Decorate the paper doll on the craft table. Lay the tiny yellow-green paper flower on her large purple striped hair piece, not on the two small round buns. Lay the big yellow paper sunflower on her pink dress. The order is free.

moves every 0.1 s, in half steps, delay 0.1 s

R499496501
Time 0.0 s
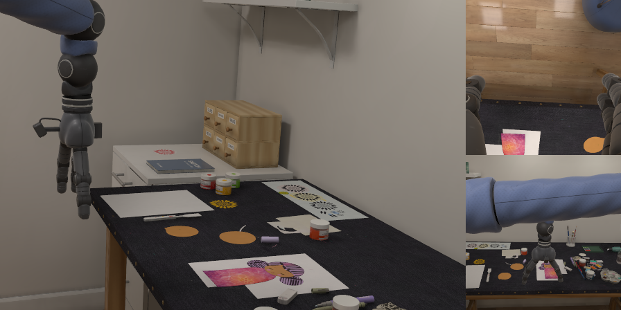C512 R424599582500600501463499593152t500408677i515590678m485590678e368477496

hold
R501496504
R505494509501500499500
R511492512503500497500
R518490513504502496500e497508500
R523488519504502496500e500516497
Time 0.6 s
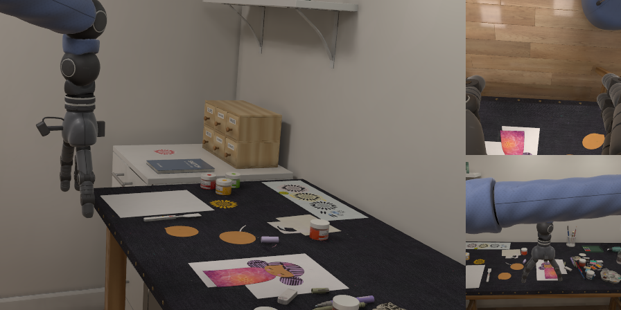C512 R426598583501600502463498593152t500408677i515590678m485590678e369478496

R529484522506502495500e501520499
R534480525507502493500e501520499
R537478528509502495500e504524499
R540476531509502495500e507526499
R544472536510502493500e510528505
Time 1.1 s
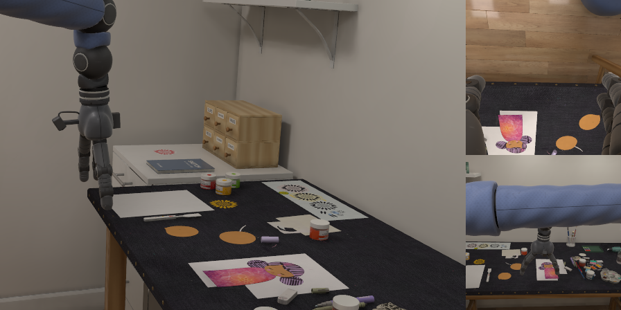C512 R435594590506599509465494593152t500408677i515590678m485590678e370485496

R547470538509500492500e511530503
R545466540512500492500e514528506
R548460540512500492500
R551458543512502492500
R548458543512500492500
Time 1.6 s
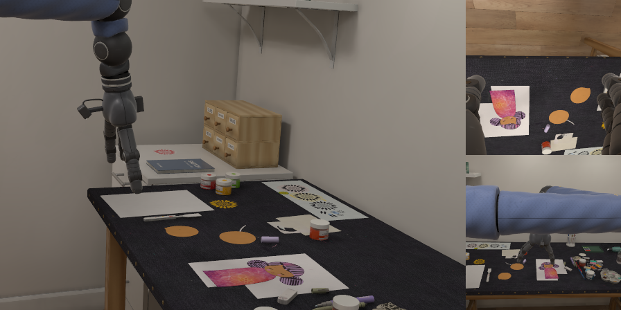C512 R449586599512598518464487593152t500408677i515590678m485590678e374495498

R547456544512500492500
R545452543512500492500e521520511
R541452541510500493500e522516512
R538452541509498492500e524512514
R534454539509498492500e518510511
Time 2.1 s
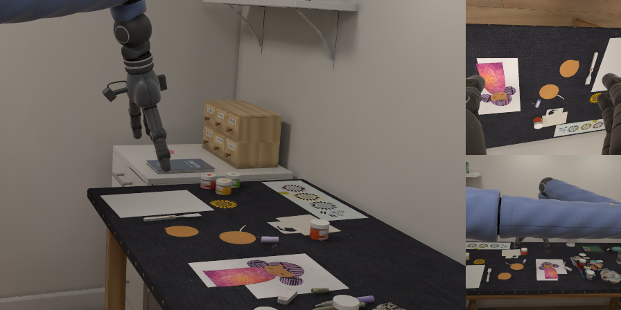C512 R461574611518594528463480591152t500408677i515590678m485590678e381504501

R531456536509500495500e518508511
R529458531507500496500e519510512
R523462528506498495500
R518466525506498495500
R515470522504500496500
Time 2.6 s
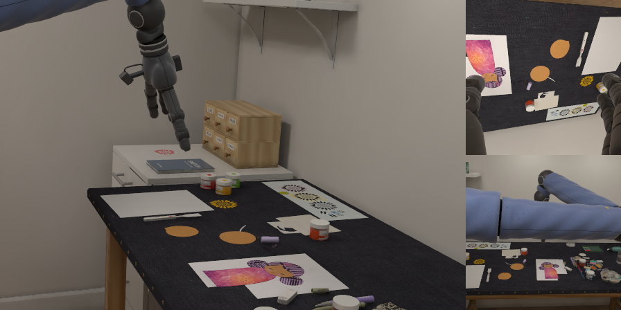C512 R470563620522591535461476589152t500408677i515590678m485590678e388508506

R511476517503500497500
R505484512503500497500
R503490506
hold
hold
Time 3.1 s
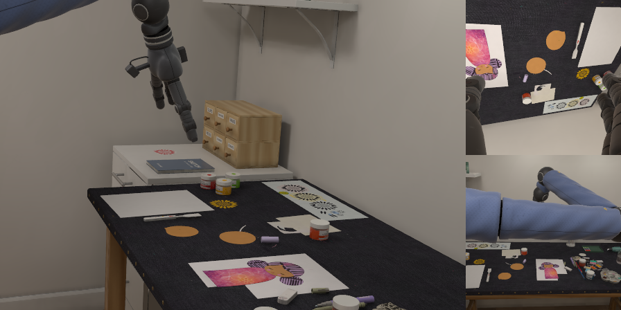C512 R472560622523590537461474588152t500408677i515590678m485590678e390509507

hold
hold
R496496501
R494494503
R494494503
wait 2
R505508526498504504500t500504500i500496500m500496500e522506515
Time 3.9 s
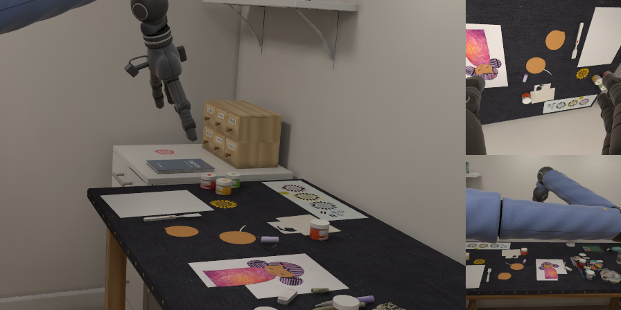C512 R472560622524590537461474588152t500408677i515590678m485590678e390509507

R512522551497508506500t500512500i500488500m500488500e550514536
R517530569494510505500e566520550
R517530571494512505500t500510499i500489499m500489499e565514552
R517530571494512505500t500508499i500490499m500490499e565504555
R518534578496514507500t500507500i500489500m500489500e569496562
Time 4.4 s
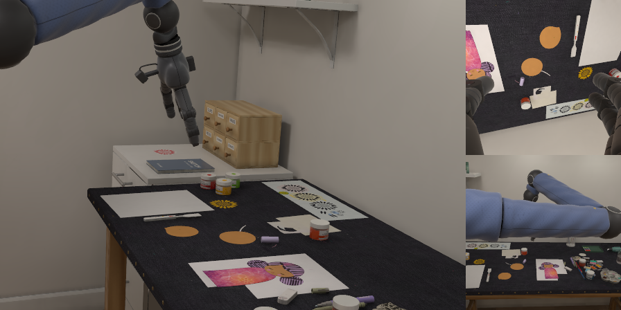C512 R477568638521593531470476592129t500423677i515574678m485574678e407512521

R521538587496516507500t500506500i500488500m500488500e575494575
R525542594494516508500t500506500i500487500m500487500e578484581
R526544599493516507500t500507500i500488500m500488500e579472588
R523546598493516507500t500508500i500488500m500488500e576466593
R523544598494518508500t500508500i500488500m500488500e572460597
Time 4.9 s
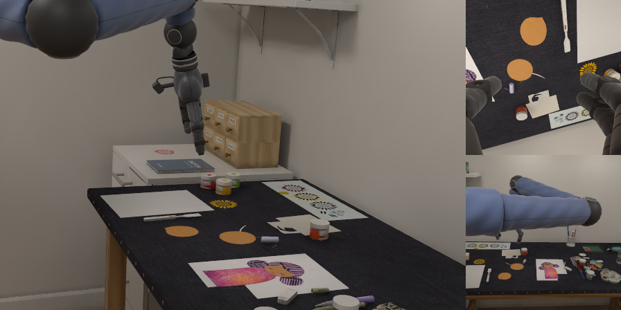C512 R483579660518595523484479597104t500432677i515558678m485558678e424509539

R525544597494518508500t500509500i500495500m500495500e567454601
R526546596494516508500t500509500i500495500m500495500
R525546597494516508500t500510500e558444612
R522550597494516508500t500510500
R528546597493518507500t500503500i500495500m500495500
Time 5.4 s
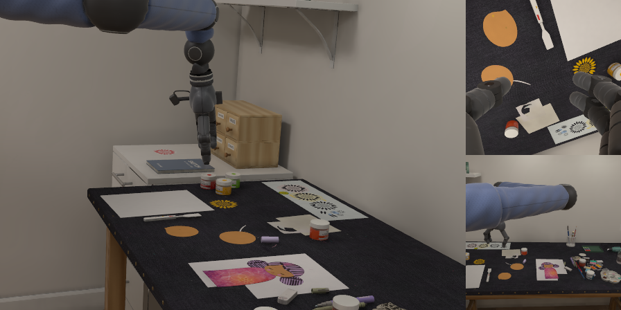C512 R490592684513598515501485599081t500445677i515549678m485549678e442498567

R526554599494518508500t500502500i500499500m500499500
R526554593494518508500t500505500i500496500m500496500
R524554593494518508500t500502500i500502500m500502500
R521556593493516507500e525454644
R521560590493516507500i500502500m500502500e517456648
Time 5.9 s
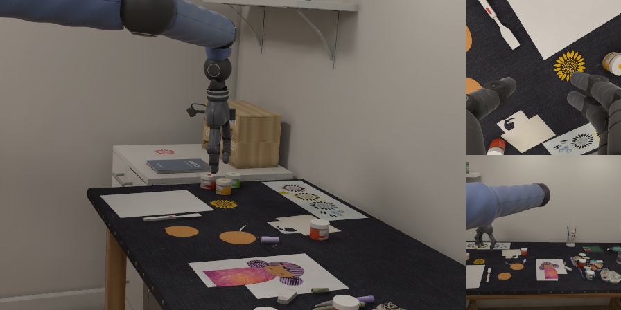C512 R498609711505600506519493598074t500451677i515547678m485547678e453497608

R523556580494516505500e511498632
R516564567496514507500e502546610
R513552543498510504500e500544576
R503542524499508501500
R497524508
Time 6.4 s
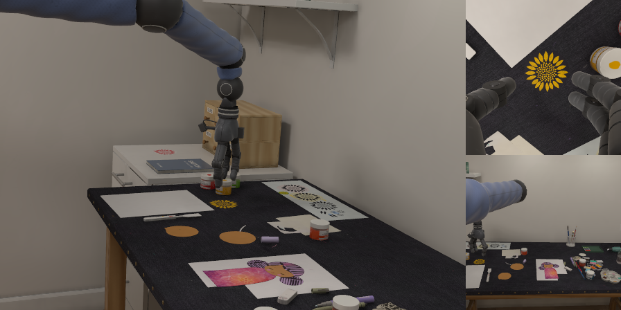C512 R503623726500600501531499595075t500450677i515548678m485548678e454501633

hold
R496496501500500500500
hold
hold
hold
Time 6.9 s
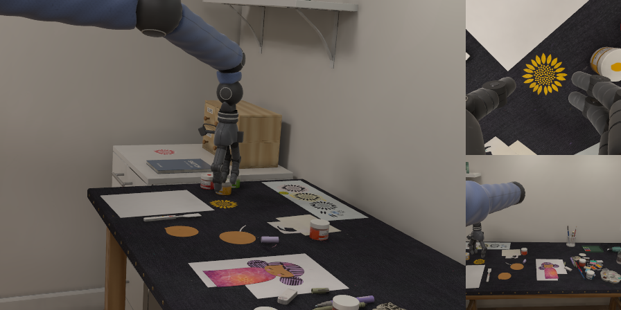C512 R502624726500600501531499595075t500450677i515548678m485548678e454502634

R497498500
hold
R499498499
hold
hold
hold
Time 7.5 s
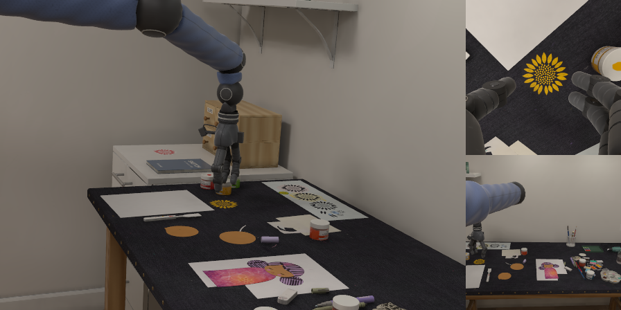C512 R503624726500600501531499595075t500450677i515548678m485548678e454502634

R501518504
R507540507
R507550507
R507544504
R503536503
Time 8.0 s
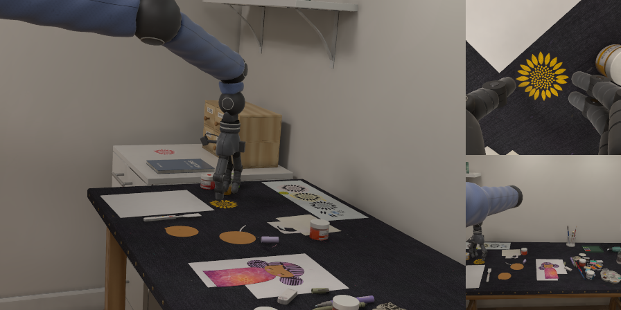C512 R504632727500600501531499595075t500450677i515548678m485548678e454507637

R499524501
R499514501
R497512500
hold
hold
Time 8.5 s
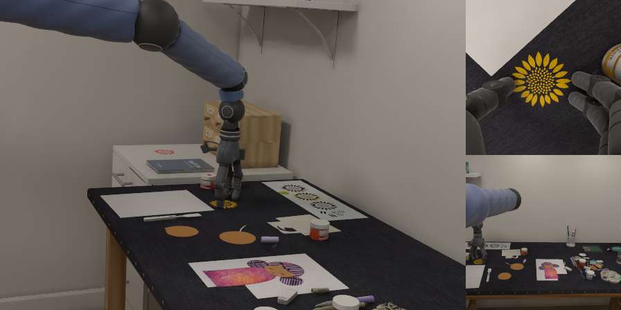C512 R505637728500600501531499595075t500450676i515548678m485547678e453511639

R497508500t500501500
R499504499t500505500i500496500m500496500
Rt500512500i500488500m500488500
hold
R496504498t500512500i500488500m500488500
R494504500t500512500i500488500m500489500
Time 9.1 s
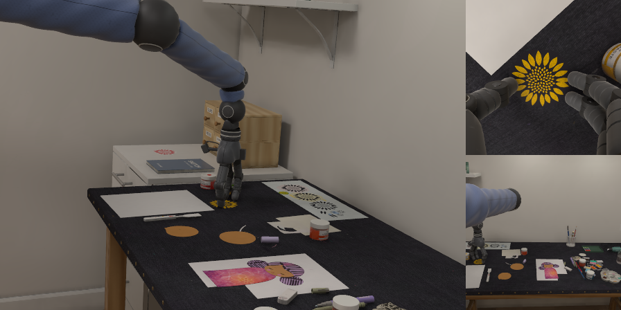C512 R505637727500600501531499595062t500455677i515540678m485540678e453511639

Rt500512500i500488500m500489500
Rt500513500i500488500m500489500
Rt500513500i500489500m500490500
Rt500514499i500494499m500495500
Rt500507499i500494499m500495500
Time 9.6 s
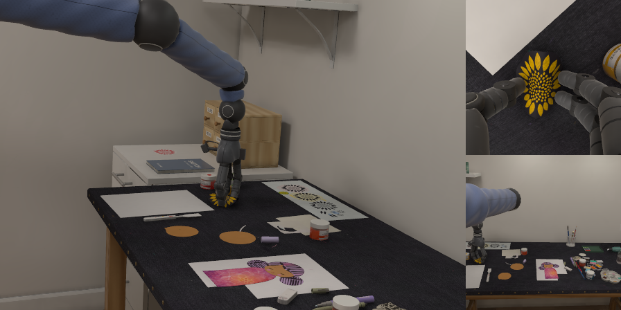C512 R505636727500600500531500595039t500465677i515528679m485526678e453510639

Rt500507499
Rt500502499i500499500m500499500
Rt500506498i500498499m500498499
Rt500509498i500495499m500496499
Rt500509498m500496499
R496500501i500496499
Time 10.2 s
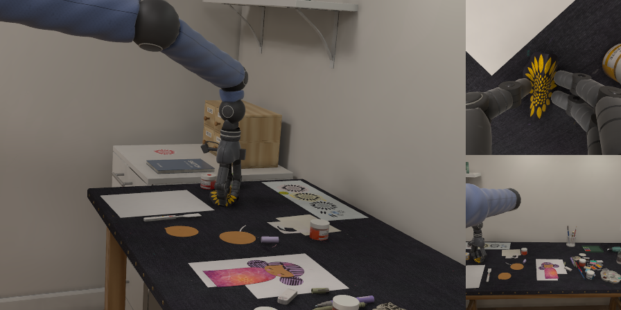C512 R505637727500600501531499595026t500474676i515523678m485522677e453511639

R496498498t500505499i500496499m500496499
R496494498t500504499i500496499
R497490500e499494501
R497480500t500503499i500496499m500497499
R496468501
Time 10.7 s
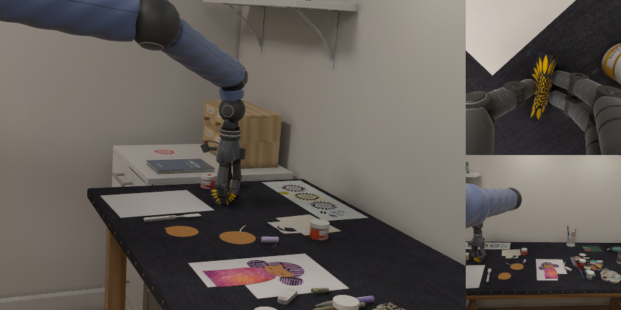C512 R505635727500600501531499595016t500480675i515519677m485518677e453509638

R497450503t500502500i500498500m500498500
R499446501t500501500
R499462501t500500501m500500501
R497484500t500499501
R497498500500500500500t500499501i500500501m500501501
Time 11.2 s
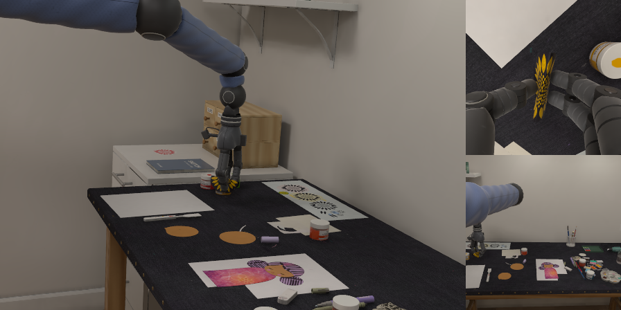C512 R505626727500600501531499595015t500480675i515518677m485517677e454504636

Rt500499501
hold
R497496500
R497494497
R498484477500506500500
R500472450500512500500
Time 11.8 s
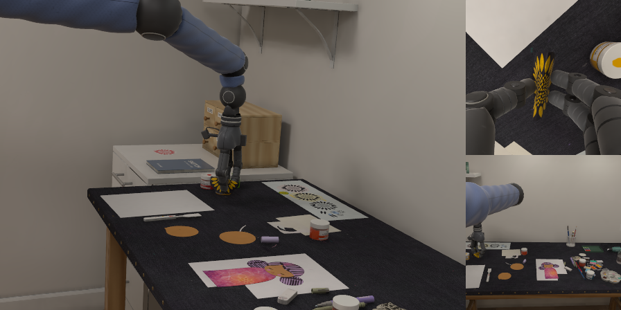C512 R505626727500600502532498595017t500479676i515519678m485518678e454504636

R503470421500516500500e501488425
R504476401500520500500e502480417
R504484390500522500500
R504486390499522501500
R503492388499522501500e493480416
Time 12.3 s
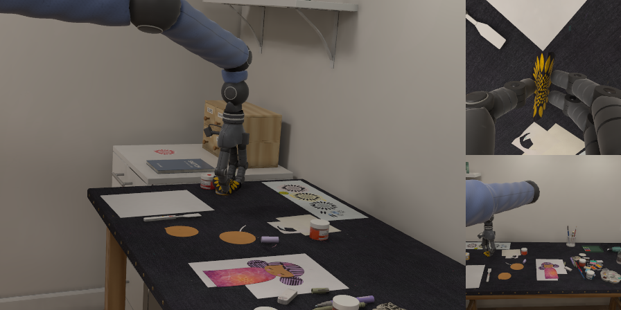C512 R506620700501600501549498587017t500479676i515519678m485518678e454499609

R504490390499522501500e490476419
R504492387499522501500e485490416
R504496387500522500500e482504410
R504496387500522500500e479504413
R503500388499522501500e477506423
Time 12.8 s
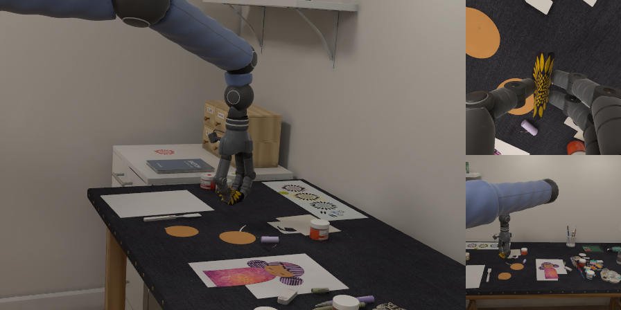C512 R508620673501600501564498577017t500479676i515519678m485518678e450495590

R504500390499522501500e476504427
R504502390499522501500e474508428
R503502388499522501500e471512428
R503502388499522501500e471508431
R504504390499522499500e470506435
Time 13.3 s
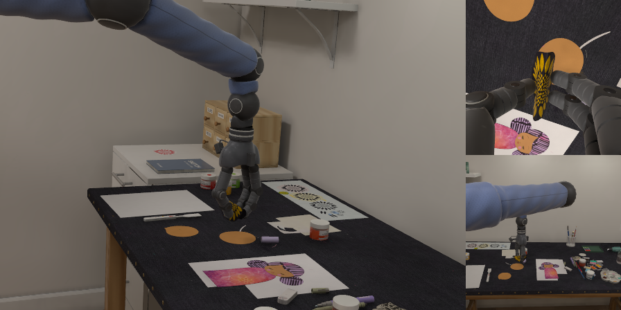C512 R510621643500600501578500562017t500479676i515519678m485518678e443496568

R504508390499522499500e471508440
R504510390499522501500e468510442
R503518388499522501500e471518448
R505516388500518500500e469514449
R505518394499512499500e472510458
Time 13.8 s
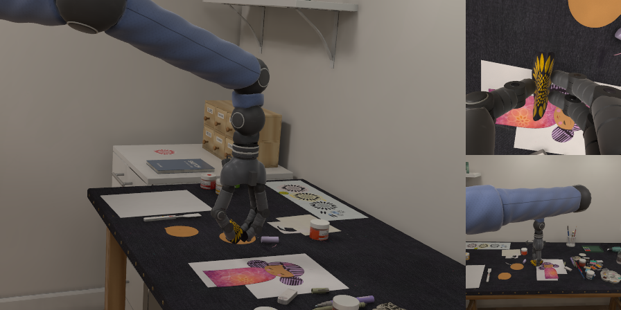C512 R512625613500600501589500545017t500479676i515519678m485518678e433498551

R502528405499506499500e480512470
R499534422
R501528445
R500526467
R501520486
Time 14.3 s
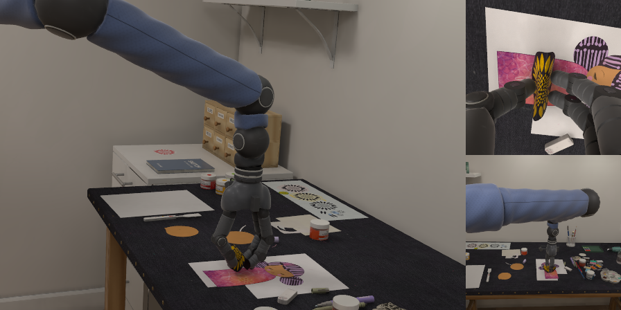C512 R513633593500600501591500542017t500479676i515519678m485518678e427500541

R497514494
R496506498
hold
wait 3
R498496504
hold
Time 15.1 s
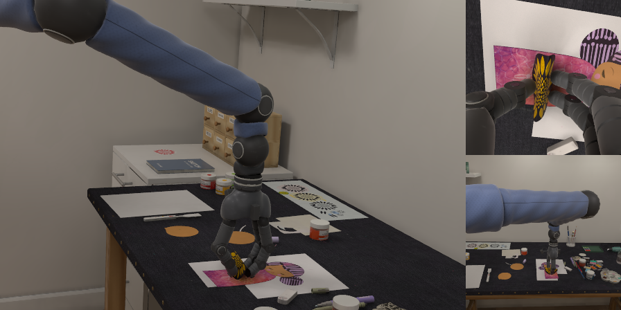C512 R513636591500600500591500542017t500479676i515519678m485518678e427502541

R498494504
hold
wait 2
Rt500499500i500501500m500501500
Rt500495500i500506500m500506500
Rt500490500i500511500m500512500
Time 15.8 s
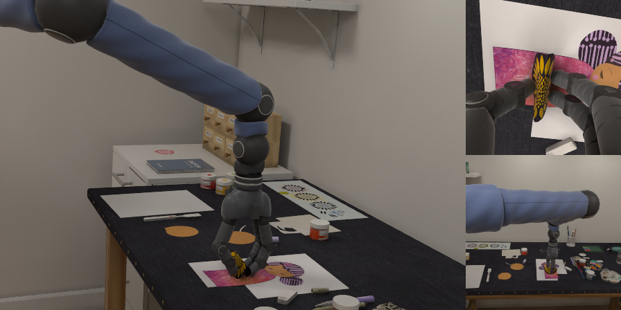C512 R513636592500600500591500542018t500478676i515519678m485518678e427502541

Rt500490500i500512500m500512500
Ri500508500
hold
Rm500502500
hold
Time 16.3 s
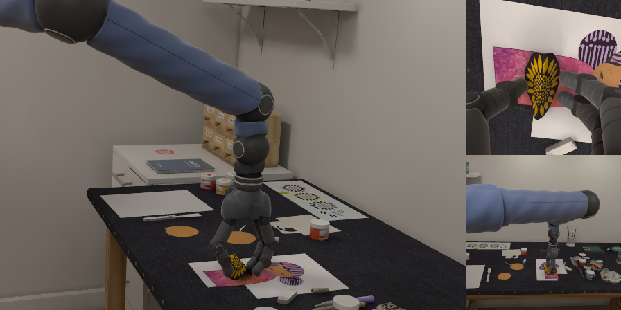C512 R513636592500600500591500542041t500467676i515531678m485531678e427502541

R497488500
R497474500
R497458503
R497446503
R497450500
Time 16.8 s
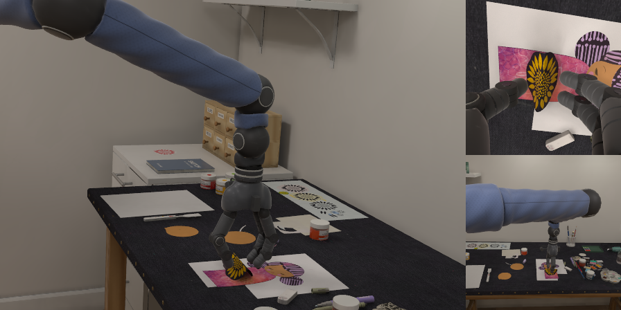C512 R513629592500600500591499542042t500467676i515531678m485531678e426499540

R497472500
hold
hold
hold
hold
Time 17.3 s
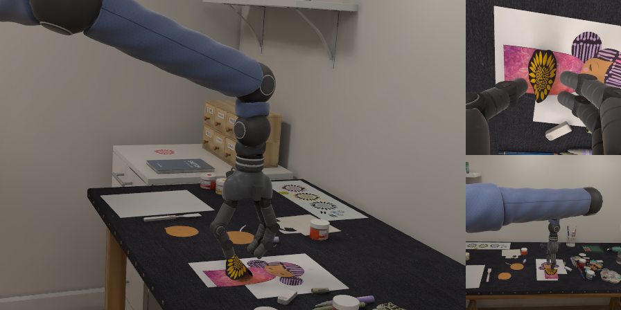C512 R513626592500600500591500542042t500467676i515531678m485532678e425498539

hold
R497494500
hold
R497496500
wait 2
R518492516503500492500e510498507
R536490527506500486500
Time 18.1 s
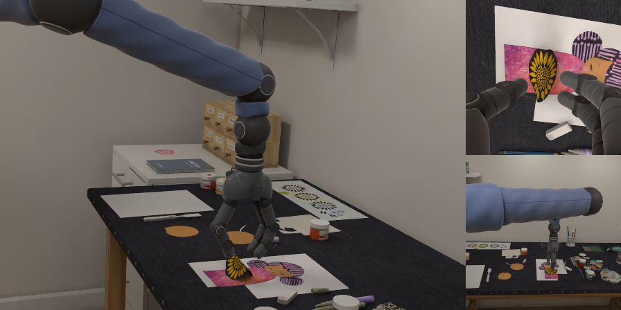C512 R514625592502600501591498542042t500467676i515531678m485532678e425498539

R529498522
R508512509
R499524501
R496530498
R496534498
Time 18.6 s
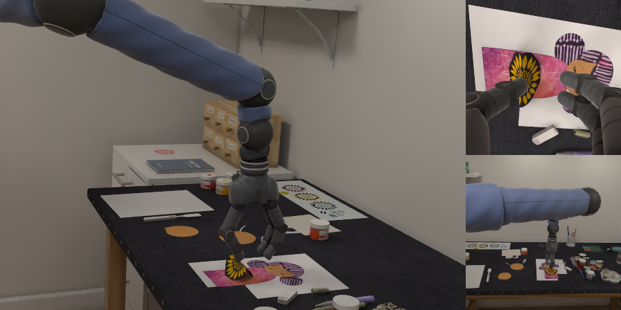C512 R518629595506600503591494542042t500467676i515531678m485532678e426499540

R497530500
R496524501t500499500
R497518503
hold
hold
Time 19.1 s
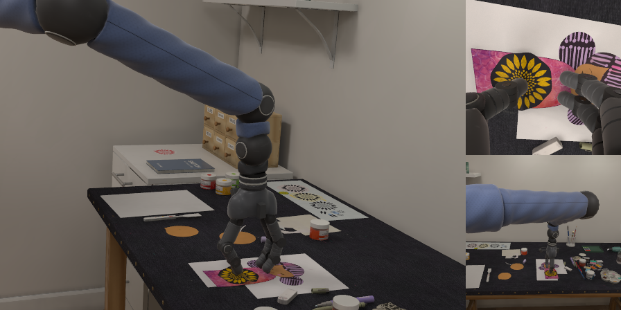C512 R518636595506600503591494542042t500467676i515531678m485532678e427503542

Rt500499501
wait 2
R497490500
R497482500t500499500
R497472503
R493466501
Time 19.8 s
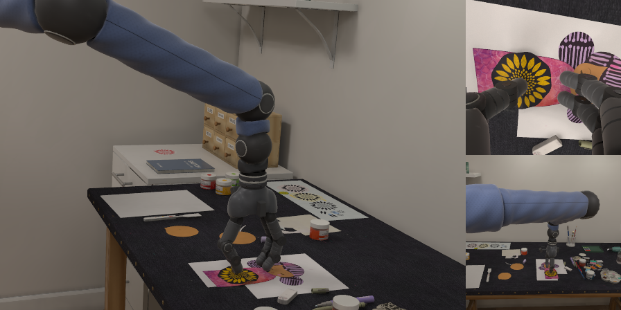C512 R518633595506600503591493542042t500466677i515531678m485532678e427502541

R475474491497500508500e501486504
R450486478492500515500t500501500
R440494477489500521500
R440496477489500521500
R462502486494500514500
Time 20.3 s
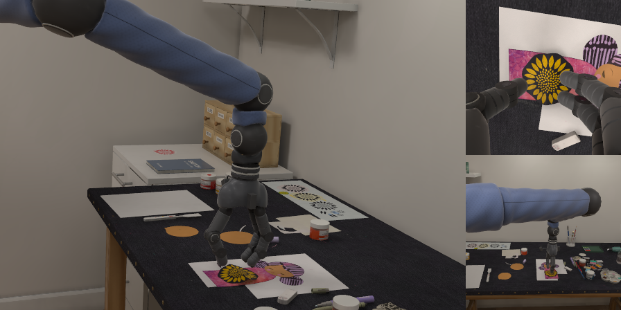C512 R508630591496600498591505542042t500467677i515531678m485532678e426499540

R482510495
R494518500
R499520501
R499516501
R499512501
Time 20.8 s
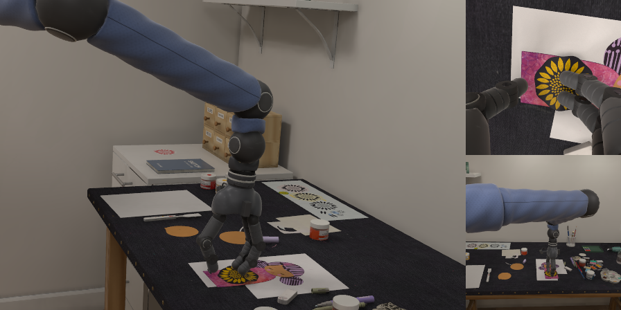C512 R505635589491600496590510542042t500467677i515531678m485532678e427501542

hold
R496500501
Ri500501500
hold
Rm500500501
R499492501
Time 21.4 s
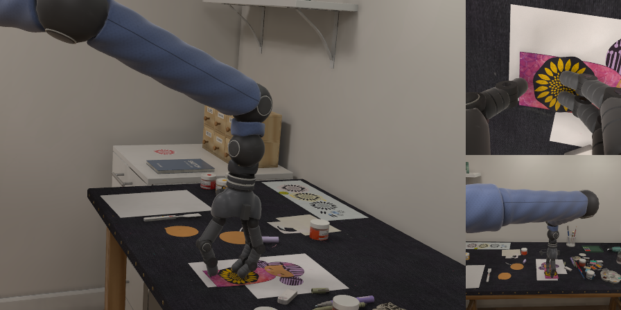C512 R505636589491600496590509542042t500467677i515531678m485532678e427502542

R499482501
R497470500e507488504
R497460506t500505500i500497501m500495500
R502458523t500511500i500489501m500489500
R508462547501500499500t500506498i500496499m500495498
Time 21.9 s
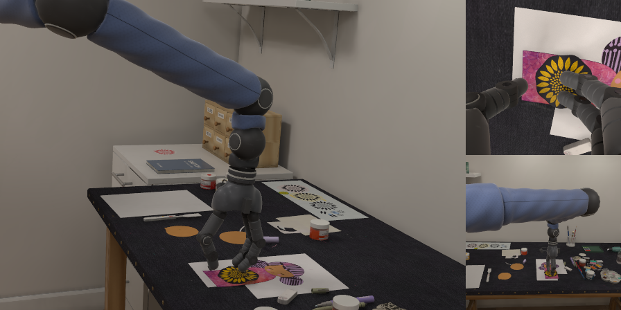C512 R505630590491600496590509542038t500469677i515531678m485530679e427498542

R516468573502502496500t500503500i500497500m500497500
R521474593503502492500t500502499i500497499m500498499
R523480604505500490500t500510497i500491498m500492498e531500545
R523484607505500490500t500502500i500497500m500497500e534502551
R524484608503502489500t500503499i500497499m500497499e533504554
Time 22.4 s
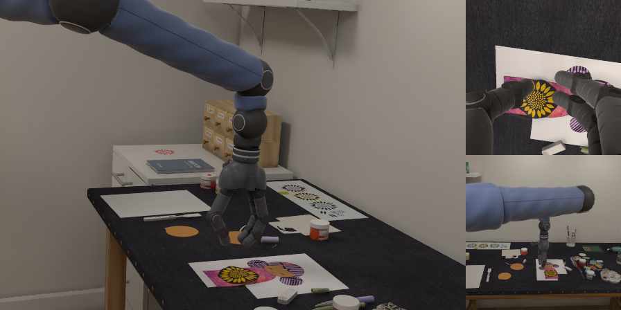C512 R511624612497600499591503542019t500480675i515521677m485521677e434497551

R522488608503502489500t500508498i500493498m500493498e532508555
R523488607506500489500t500500501i500499500m500499500e531508553
R525490606506500489500t500505499i500495499m500496499e531508556
R522494605506502489500t500494503i500503502m500504502e529512558
R522492608506502489500e530512562
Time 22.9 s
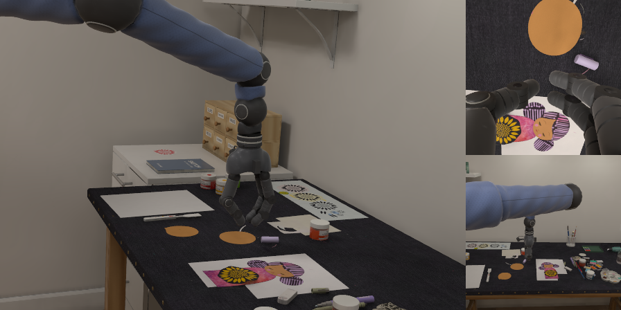C512 R517622640506600503591493541011t500483675i515517676m485517676e441498566

R523490607505500487500
R520496607503500489500
R523496607505500487500i500501500
R523496607506502489500e524510573
R525496606506502489500
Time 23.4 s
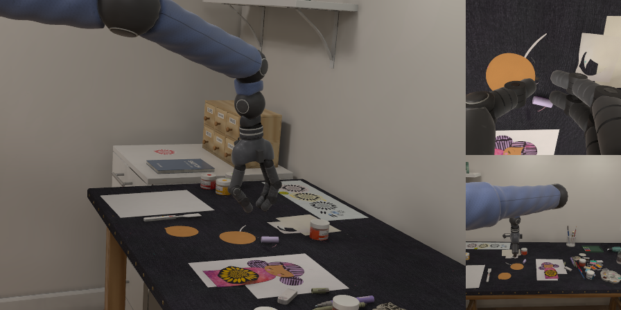C512 R524621668516599506590483539019t500479677i515520678m485520678e448500583

R522496608505500487500
R520500607503500489500
R523498607505500487500
R523498607506502489500e514516583
R522500605505502487500e512512587
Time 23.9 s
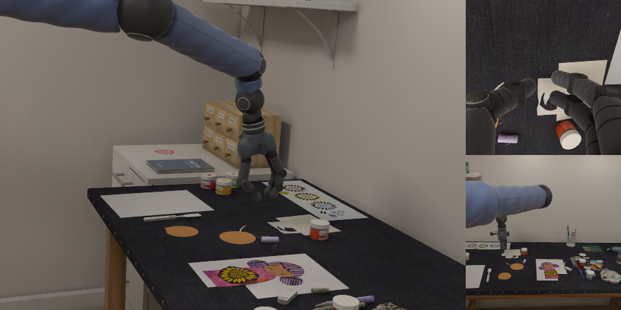C512 R531621697525596510589473538019t500479677i515520678m485520678e453503604

R523500607505500487500
R523500607505500487500
R523502607505500487500
R522504605505502487500e499524596
R522506605505502487500e495524597
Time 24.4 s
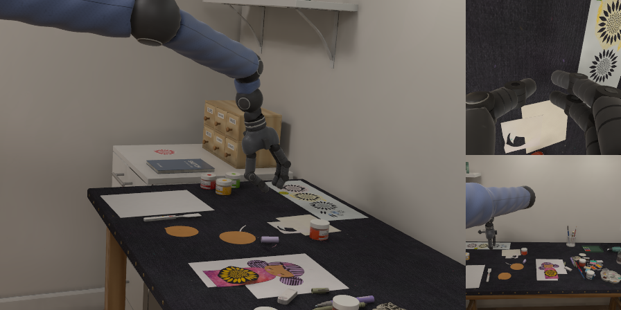C512 R537622722533594513586465536019t500478677i515520678m485520678e454507622

R523506607505500487500e491526602
R523510607505500490500e485532610
R523512604503500492500e479532621
R519516597
R517518586
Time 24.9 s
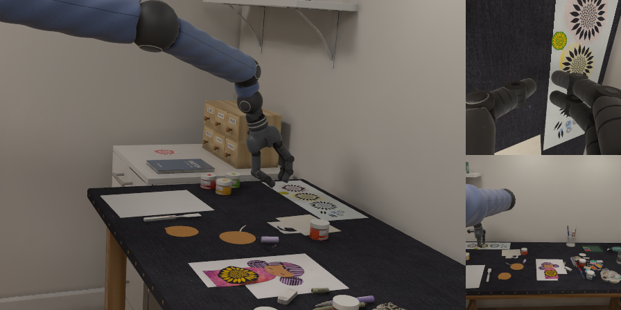C512 R544625750540590516584457534019t500478677i515520678m485520678e451512650

R513520561
R507520540
R504512516
hold
hold
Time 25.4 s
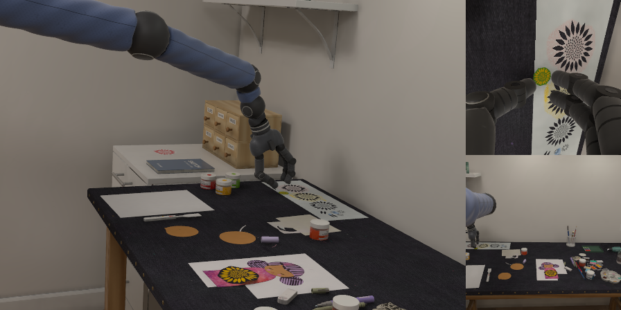C512 R548630765541590517583456534019t500478677i515520678m485520678e445519671

hold
hold
R496498501
hold
R496498498
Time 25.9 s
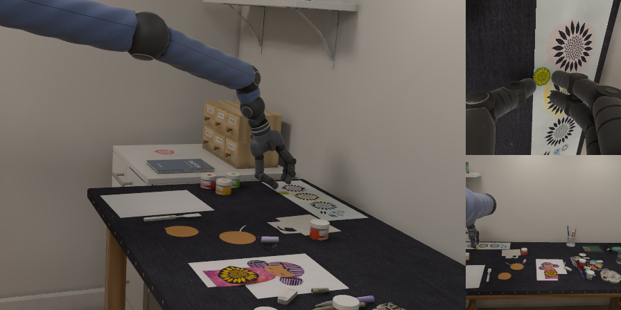C512 R548630765541590517583456534019t500478677i515520678m485520678e445519671

R496498498
hold
hold
R515502508
R529506514
